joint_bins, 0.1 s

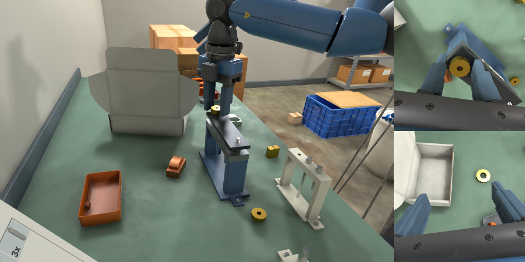R joints 11 6 112 4 -72 161, 608 -299 252, 72 -6 -69, 8 -98 17, 94. L joints -26 33 65 0 -99 72, 572 -27 150, 0 0 -100, -71 70 0, 39. Torso joints 830. Base. Camera 646 540 399, -4 -87 -49, -100 3 3

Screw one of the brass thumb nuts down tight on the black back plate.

128 128 128 128 128 128 255 128 129 127 128 129 168 107 128 128 128 128
